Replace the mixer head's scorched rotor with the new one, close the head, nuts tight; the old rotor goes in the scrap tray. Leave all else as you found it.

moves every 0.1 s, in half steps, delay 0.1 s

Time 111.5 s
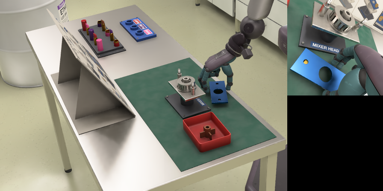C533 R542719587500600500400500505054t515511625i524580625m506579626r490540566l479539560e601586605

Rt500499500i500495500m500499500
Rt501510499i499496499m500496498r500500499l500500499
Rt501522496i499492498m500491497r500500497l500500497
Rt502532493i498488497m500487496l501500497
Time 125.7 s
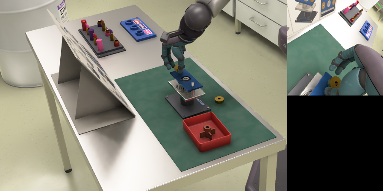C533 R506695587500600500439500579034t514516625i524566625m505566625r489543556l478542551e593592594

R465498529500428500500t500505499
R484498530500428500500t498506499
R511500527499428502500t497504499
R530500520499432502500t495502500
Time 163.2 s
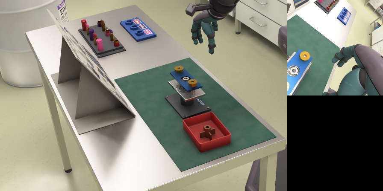C533 R533674582500600500459500591064t515507624i524587626m506586625r490540566l479539559e613583601

hold
R502500504500500500500
hold
hold
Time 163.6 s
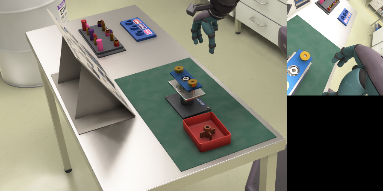C533 R533674582500600500459500591064t515507624i524587626m506586625r490540566l479539559e613583601

R501498503
hold
hold
hold
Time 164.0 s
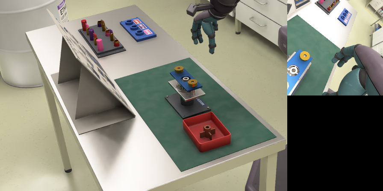C533 R533674582500600500459500591064t515507624i524587626m506586625r490540566l479539559e613583601

done
